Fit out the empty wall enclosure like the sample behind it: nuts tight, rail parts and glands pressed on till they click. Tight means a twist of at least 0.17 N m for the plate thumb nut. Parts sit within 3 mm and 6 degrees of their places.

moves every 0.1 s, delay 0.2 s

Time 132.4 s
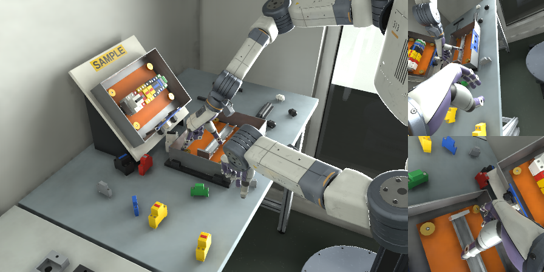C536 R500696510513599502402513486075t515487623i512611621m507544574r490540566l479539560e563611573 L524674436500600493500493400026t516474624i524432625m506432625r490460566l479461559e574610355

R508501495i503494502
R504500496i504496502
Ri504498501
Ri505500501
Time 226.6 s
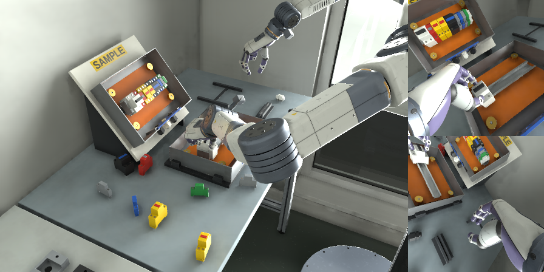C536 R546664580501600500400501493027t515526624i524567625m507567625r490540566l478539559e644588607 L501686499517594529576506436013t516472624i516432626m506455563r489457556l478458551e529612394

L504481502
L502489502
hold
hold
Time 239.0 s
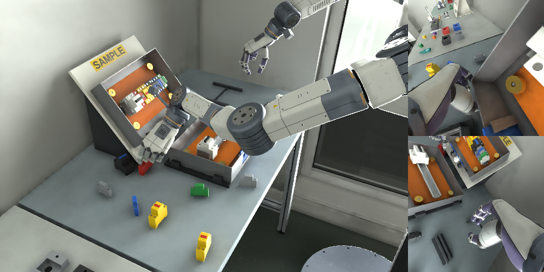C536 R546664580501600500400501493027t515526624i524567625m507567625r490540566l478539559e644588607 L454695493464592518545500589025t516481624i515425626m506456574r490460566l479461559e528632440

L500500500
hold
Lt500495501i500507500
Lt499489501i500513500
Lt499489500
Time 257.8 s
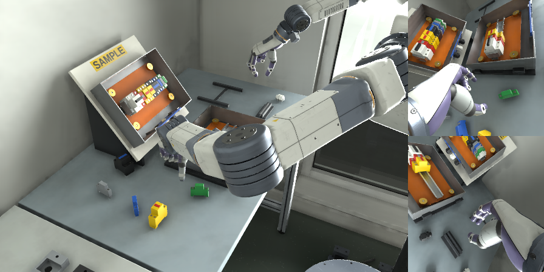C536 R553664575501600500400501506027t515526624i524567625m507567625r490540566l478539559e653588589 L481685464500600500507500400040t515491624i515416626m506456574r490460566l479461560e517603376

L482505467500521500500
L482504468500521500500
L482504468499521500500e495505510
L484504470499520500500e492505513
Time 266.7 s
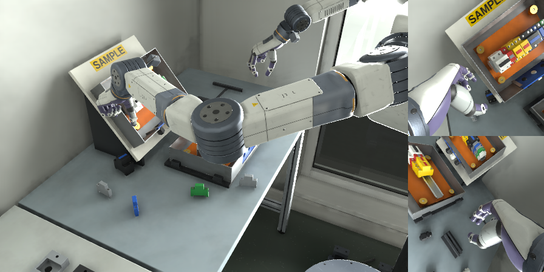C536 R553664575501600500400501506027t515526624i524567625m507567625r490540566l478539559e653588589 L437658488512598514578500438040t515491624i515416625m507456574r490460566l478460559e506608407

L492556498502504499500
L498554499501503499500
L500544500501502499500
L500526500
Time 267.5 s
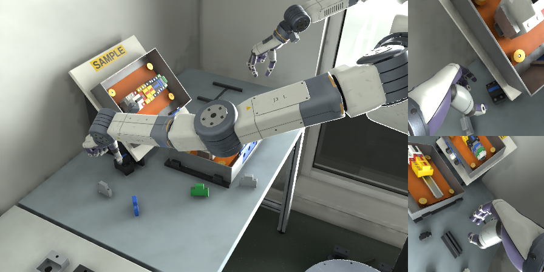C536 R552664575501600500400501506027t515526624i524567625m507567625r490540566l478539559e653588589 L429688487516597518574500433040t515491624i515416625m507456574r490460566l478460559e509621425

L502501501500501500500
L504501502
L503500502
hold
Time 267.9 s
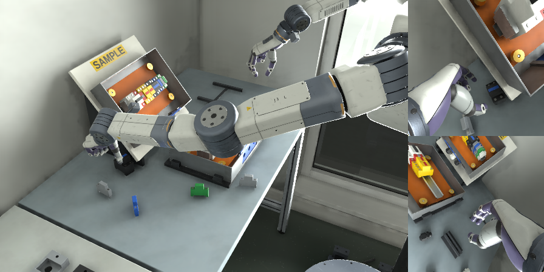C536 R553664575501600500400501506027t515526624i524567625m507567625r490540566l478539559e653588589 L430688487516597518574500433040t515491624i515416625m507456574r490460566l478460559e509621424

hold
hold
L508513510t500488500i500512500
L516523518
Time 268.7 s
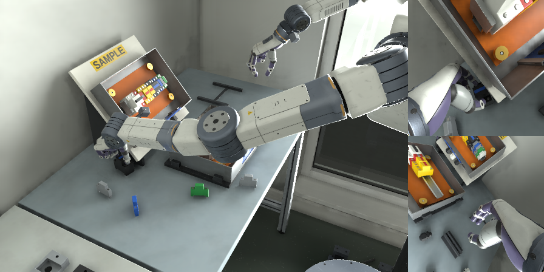C536 R553664575501600500400501506027t515526624i524567625m507567625r490540566l478539559e653588589 L436696493516597518574500432019t515477624i515431626m507456574r490460566l478460559e511626425

Lt501496499i501507498
Lt501490497i502515495m500500497r500500497l501500498
Lt502484494i504521492
L500500499i503519493m500500497r500500497l501499497
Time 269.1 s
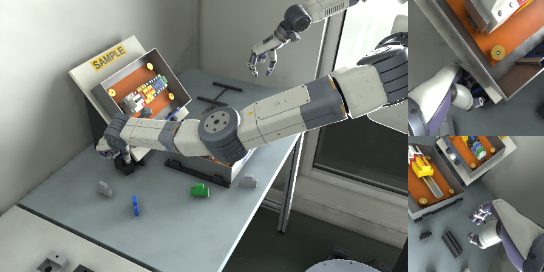C536 R553664575501600500400500506027t515526624i524567625m507567625r490540566l478539559e653588589 L436696494516597518574500432014t515474625i515434626m507456574r490460566l478460559e511626425

L497495496t501480494i503520493m500500497r500500497e497494497
L493487492t501482495i502517495m500500497r500500497l500500498
L487478486t501484496i502514496m500500497r500500497l500500498
L483472481t502486497i502513497m500500497r500500497l500500498
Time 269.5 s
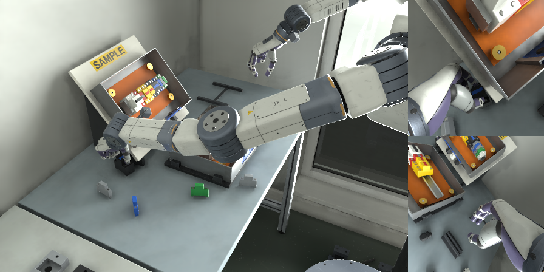C536 R553664575501600500400501506027t515526624i524567625m507567625r490540566l478539559e653588589 L435695493516597518574500432014t515475624i515436625m507456569r490460562l479460556e510625425

L477466475500499500500t502484497i503515496m500500497l500499498
L476462473t502483496i503518495m500500497r500499498l500499498
L479458471500498500500t502481495i503520493m500500497l500499498
L487458474500497500500t502480494m500499498r500499499
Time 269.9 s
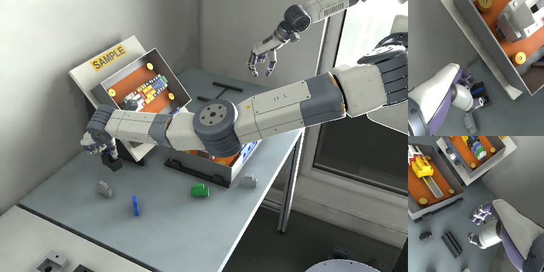C536 R552664575501600500400501506027t515526624i524567625m507567625r490540566l478539559e653588589 L428683484516597518574500433014t515474624i516436626m507456565r490460558l478459553e508619423

L504466484500497500500r499499499
L522477496500498500500i503520493
L533483503500498500500e506490453
L541487509500498500500r500498499
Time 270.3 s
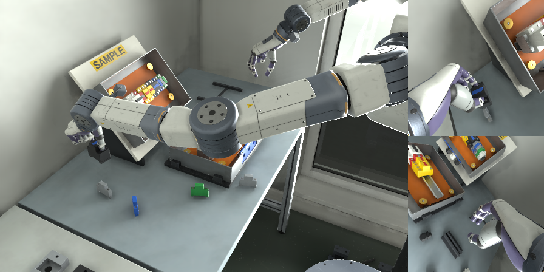C536 R552664575501600500400501506027t515526624i524567625m507567625r490540566l478539559e653588589 L425667476515597518576500436014t515474624i515436626m507455563r490459557l478458551e506612414

L550492514500498499500
L554494516501498499500
L554493516501497499500
L553493516501497499500
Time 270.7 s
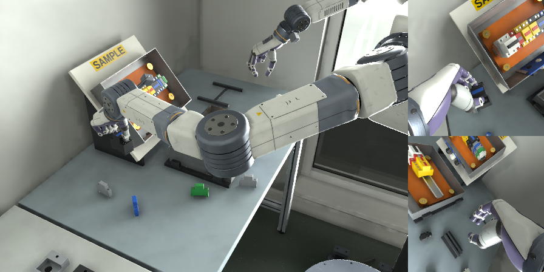C536 R553664575501600500400501506027t515526624i524567625m507567625r490540566l478539559e653588589 L446663480514597519579500439014t515474624i515436626m507455563r490457556l478458551e510608392

L553494517500498499500
L553494517500498499500
L553494517500497499500
L552494518500497499500
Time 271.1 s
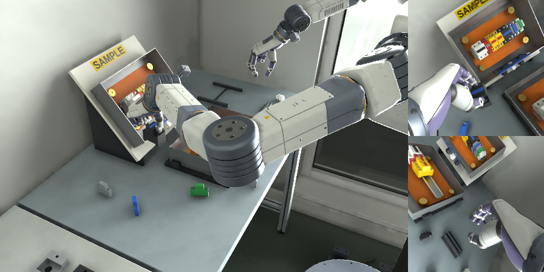C536 R553664575501600500400501506027t515526624i524567625m507567625r490540566l478539559e653588589 L469660487514597520581500442014t515474624i515436626m507455563r490457556l478458551e512606386

L551495520500497499500e497503507
L547495525e494506516
L545496531500498500500e492512525
L541498537500497500500e490516536
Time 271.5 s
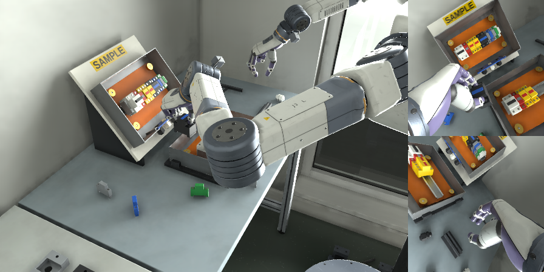C536 R553664575501600500400501506027t515526624i524567625m507567625r490540566l478539559e653588589 L490658495513597520584500445014t515474624i515436626m507455563r490457556l478458551e512607388

L536500541500497499500e491520544
L532503543500497499500e493521549
L529509543500497500500e497521550
L526520539500498500500e502522546
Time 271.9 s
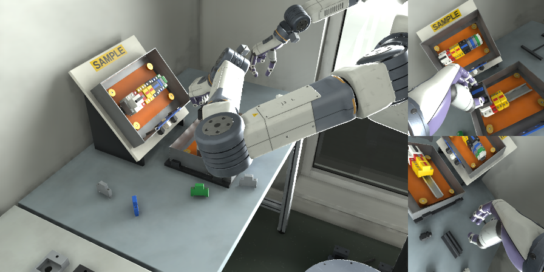C536 R553664575501600500400501506027t515526624i524567625m507567625r490540566l478539559e653588589 L504657509513597521586500449014t515474624i515436626m507455563r490457556l478458551e509613401

L521531531500498500500e506524536
L512540517500498500500e508522520
L504537506500498500500
L501523500
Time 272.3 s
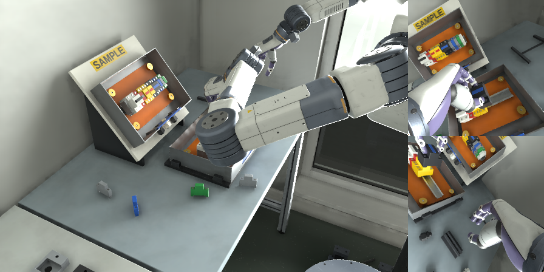C536 R553664575501600500400501506027t515526624i524567625m507567625r490540566l478539559e653588589 L515668524512597521588500452014t515474624i515436626m507455563r490457556l478458551e509623419

hold
hold
hold
hold
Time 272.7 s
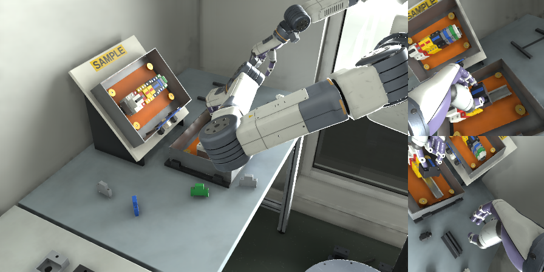C536 R552664575501600500400501506027t515526624i524567625m507567625r490540566l478539559e653588589 L515676525512597521588500453014t515474624i515436626m507455563r490457556l478458551e511628421

hold
L499499500
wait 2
L499501500
L498511499499499501500
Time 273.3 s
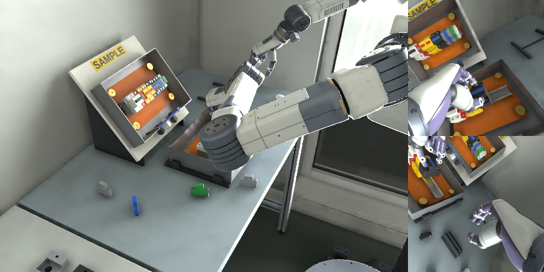C536 R553664575501600500400501506027t515526624i524567625m507567625r490540566l478539559e653588589 L515676525512597521588500453014t515474624i515436626m507455563r490457556l478458551e511627421

L497522497499497502500
L498523497499498502500
L498519497
L498513498
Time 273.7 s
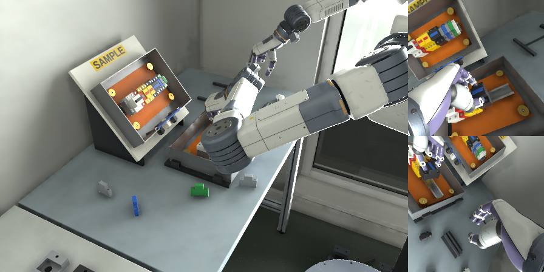C536 R553664575501600500400501506027t515526624i524567625m507567625r490540566l478539559e653588589 L514682524510597521589501455014t515474624i515436626m507455563r490457556l478458551e512629421

L500511499
L499510500
L499514500e501502501
L498513500
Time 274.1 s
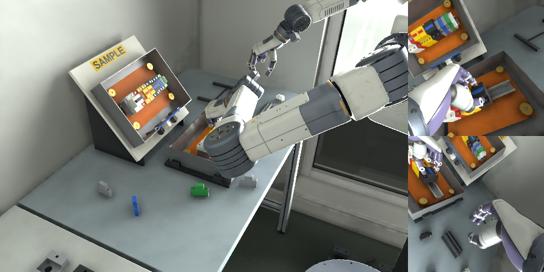C536 R553664575500600500400500506027t515526624i524567625m507567625r490540566l478539559e653588589 L514686524509597521589501455014t515475624i515437626m507455563r490457556l478458551e514632421

L498510500
hold
hold
L499505500t501489498i502510497
L498498498t501500500i500501500
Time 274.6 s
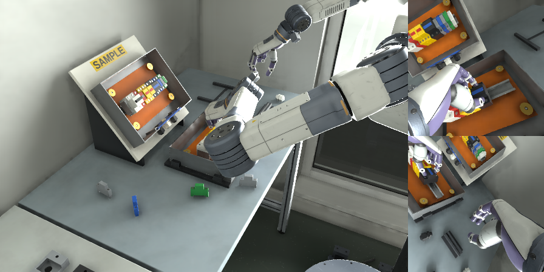C536 R553664575500600500400500506027t515526624i524567625m507567625r490540566l478539559e653588589 L514688524509597521589501455014t515475624i515437625m507455563r490457556l478458551e514632421

L492485487499500501500t500502500i500498500
L485474474498501501500t499504500i499496500
L479477460498502501500t499509500i500487500m500500502r500501502l500501501
L476488452498502501500t499512500i500483500m500499504r500500504l500502504
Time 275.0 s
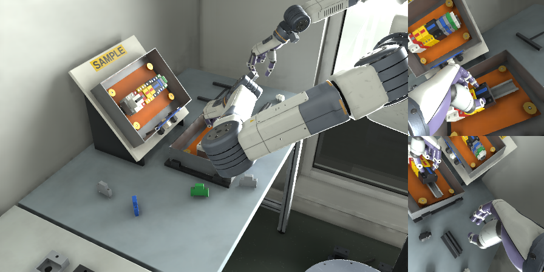C536 R552664575501600500400501506027t515526624i524567625m507567625r490540566l478539559e653588589 L510682519508598519589501454018t516478624i515435626m507455563r490457556l478458551e512628416

L473497449497502501500t500508500m499502507r500501504l500501503e500474452
L471500450497502501500t500503500m499502508r500503504l501501506e503473453
L468501453497502501500i500499500m500501506r500502504l501501504e505474459
L466503457497502501500m500500504r500501505l501501504
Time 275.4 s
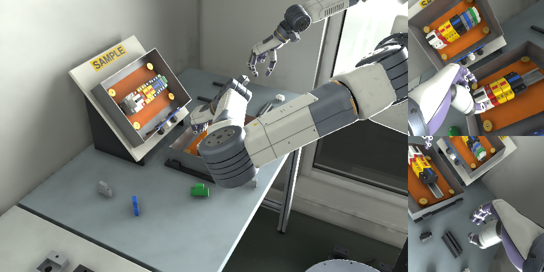C536 R552664575500600500400500506027t515526624i524567625m507567625r490540566l478539559e653588589 L500679500507599515588501452036t515488624i515418626m506456569r490458560l478460555e511621401

L459504462497502502500
L454506468497502502500
L449508475497502501500
L447509482498502501500
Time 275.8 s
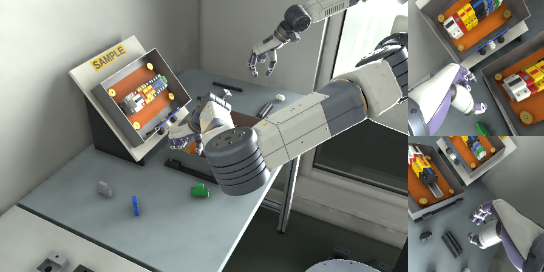C536 R553664575500600500400500506027t515526624i524567625m507567625r490540566l478539559e653588589 L485681483505599511586501449036t515488624i515418626m506457574r490460565l479461559e514611386

L445510485497502502500
L445510486497502502500
L446510486497502502500e493502517
L446510485498502502500e492502520
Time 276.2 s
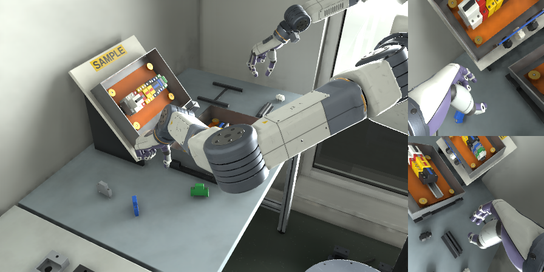C536 R553664575501600500400501506027t515526624i524567625m507567625r490540566l478539559e653588589 L462685475504600507584500447036t515488624i515418626m506457574r490460566l479461560e513610386

L445510485498502503500
L446510486497502503500
L451509488497502502500
L459508489497502502500
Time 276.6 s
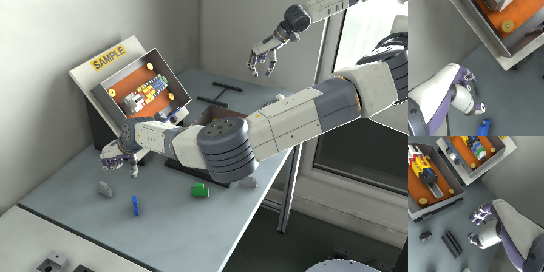C536 R553664575501600500400501506027t515526624i524567625m507567625r490540566l478539559e653588589 L439689469502600503583500444036t515488624i515418626m506457574r490460566l479461560e510611395

L476505494
hold
L499500500
hold
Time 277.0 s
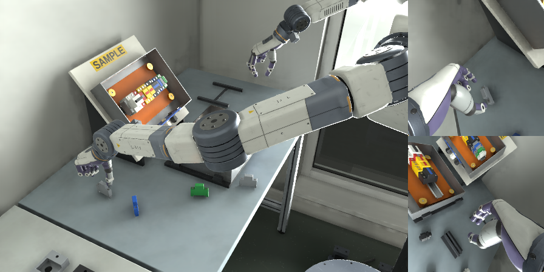C536 R552664575501600500400501506027t515526624i524567625m507567625r490540566l478539559e653588589 L425692466501600501581500442036t515488624i515418626m506457574r490460566l479461560e508616407

hold
hold
hold
L501500500
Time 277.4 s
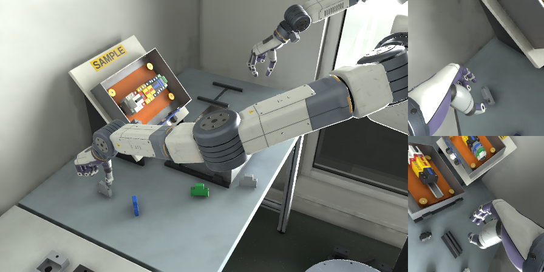C536 R553664575501600500400501506027t515526624i524567625m507567625r490540566l478539559e653588589 L425691466500600500582500442036t515488624i515418626m506457574r490460566l479461560e508616408

L501501499
L501501499
hold
hold
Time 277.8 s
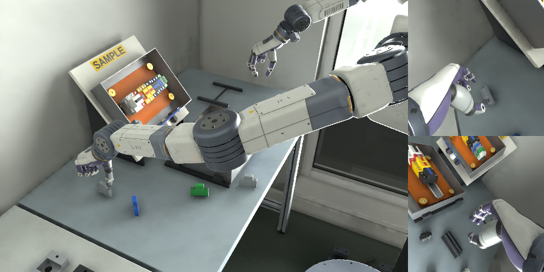C536 R553664575501600500400501506027t515526624i524567625m507567625r490540566l478539559e653588589 L425692465500600500582500442036t515488624i515418626m506457574r490460566l479461560e508616408

L502502502500501500500
L504503503500502500500
L503503503
hold
